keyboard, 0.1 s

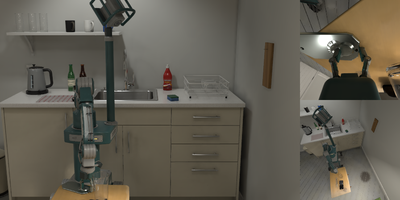R -316 798 1619, -10 99 4, 88 11 -46, 44. Base. Camera 810, 0 21 98, 100 0 0

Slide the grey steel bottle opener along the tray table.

> a3 s2 e4 x10
